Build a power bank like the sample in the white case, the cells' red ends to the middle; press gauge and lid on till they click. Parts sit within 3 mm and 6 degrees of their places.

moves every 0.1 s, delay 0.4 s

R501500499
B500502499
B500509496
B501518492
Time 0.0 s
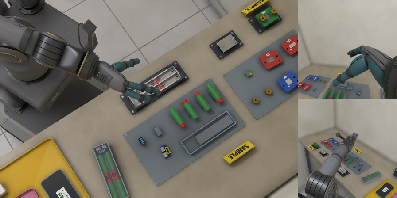C574 R501726326581553524543473414081t513490603i518589604m503590605e378704365

B502528487
B503536483
B503544479
B504551476
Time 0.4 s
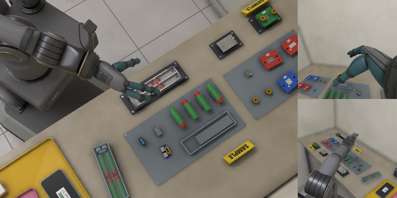C574 R502726327582553523542473414081t513490603i518589604m503590605e380704368

R501500500 B505558472
B505563470
B505567468
B506570467
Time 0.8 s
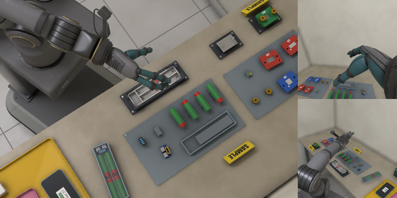C574 R509726334583553519538473412081t513490603i518589604m503590605e387704379

B506572465
B506573465
B506573465
B506572466
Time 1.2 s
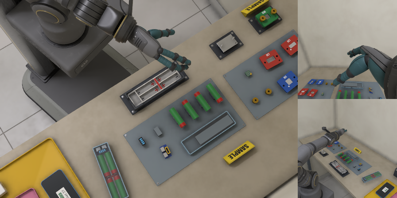C574 R524726347584553511529473408081t513490603i518589604m503590605e409704405

B506569467
B506564469
B505559472
B504553475
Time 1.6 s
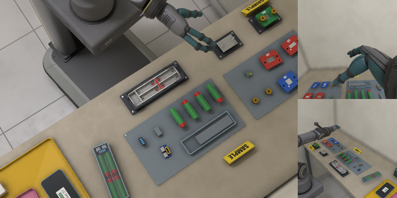C574 R540726359585553502520473406081t513490603i518589604m503590605e431704428

B503546478
B503539482
B502530486
B501521490
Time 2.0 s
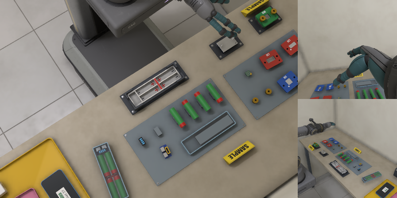C574 R554726367585553495512473405081t513490603i518589604m503590605e452704445

B501512494
hold
hold
hold
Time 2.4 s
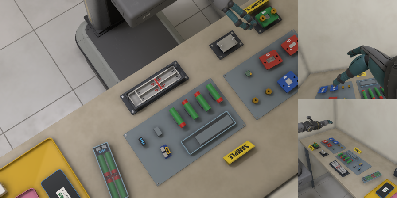C574 R562726370584553492508473404081t513490603i518589604m503590605e461704452

hold
hold
hold
Ri498500500m500490501
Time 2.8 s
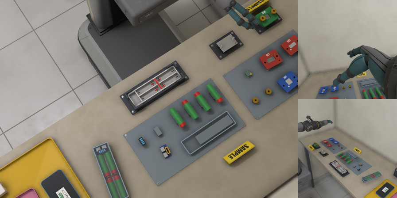C574 R563726370584553491507473404081t513490603i518589604m503590605e464704453

Ri497500500m500463490
Ri496500500m501450470
Rm502461461
Ri498500500m502481469
Rm501495485
Rm500498494
